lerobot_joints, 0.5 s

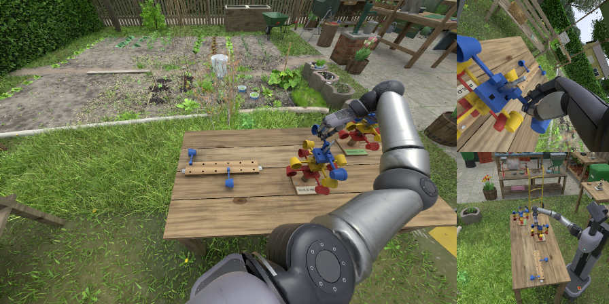R joints 106 103 95 60 -63 -109 -95, 265 -572 246, 9 -1 -100, 48 88 3, 1, tips 13 32 104, 20 46 105, 5 46 105, -8 36 46. Torso joints 761. Base. Head -33 50. Camera 114 -45 650, 54 -35 -77, -54 -84 0
{"j1.pos": 106.3, "j2.pos": 103.0, "j3.pos": 95.2, "j4.pos": 59.9, "j5.pos": -63.1, "j6.pos": -109.2, "j7.pos": -95.3, "grip.pos": 2, "thumb_x.pos": 13.0, "thumb_y.pos": 32.4, "thumb_z.pos": 104.2, "index_x.pos": 19.8, "index_y.pos": 46.3, "index_z.pos": 104.9, "middle_x.pos": 5.2, "middle_y.pos": 46.1, "middle_z.pos": 105.3, "ring_x.pos": -8.5, "ring_y.pos": 35.9, "ring_z.pos": 46.4, "t1.pos": 761.0, "forward.pos": 0.0, "left.pos": 0.0, "turn_left.pos": 0.0, "pan.pos": -33.0, "tilt.pos": 49.9}

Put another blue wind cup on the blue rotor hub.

{"j1.pos": 106.1, "j2.pos": 103.0, "j3.pos": 94.2, "j4.pos": 59.9, "j5.pos": -62.6, "j6.pos": -108.0, "j7.pos": -95.2, "grip.pos": 1, "thumb_x.pos": 14.0, "thumb_y.pos": 45.7, "thumb_z.pos": 99.3, "index_x.pos": 18.2, "index_y.pos": 40.2, "index_z.pos": 103.0, "middle_x.pos": 4.8, "middle_y.pos": 39.9, "middle_z.pos": 102.4, "ring_x.pos": -8.5, "ring_y.pos": 35.4, "ring_z.pos": 46.7, "t1.pos": 761.0, "forward.pos": -0.1, "left.pos": -0.2, "turn_left.pos": 0.0, "pan.pos": -32.9, "tilt.pos": 49.9}
